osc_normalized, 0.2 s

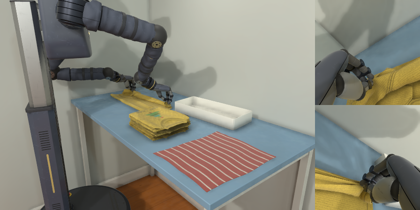R 526 51 34, 28 2 -96, 96 7 28, 0, tips 15 52 120, 23 54 125, 3 54 125, -12 49 122, -27 51 109. L 398 338 51, 36 20 -91, -79 -45 -41, 0, tips 15 -47 121, 21 -58 125, 4 -55 125, -12 -51 122, -28 -53 109. Base. Camera 41 -1197 442, 31 90 -30, 94 -33 -2

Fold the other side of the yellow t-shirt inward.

[0.004, 0.000, 0.003, 0.000, 0.000, 0.000, 1.00, 0.000, 0.000, 0.000, 0.000, 0.000, 0.000, 0.000, 0.000, 0.000, 0.000, 0.000, 0.000, 0.000, 0.000, 0.000, 0.005, -0.001, 0.017, 0.000, 0.000, 0.000, 1.00, 0.000, 0.000, 0.000, 0.000, 0.000, 0.000, 0.000, 0.000, 0.000, 0.000, 0.000, 0.000, 0.000, 0.000, 0.000, 0.000, 0.000, 0.000]
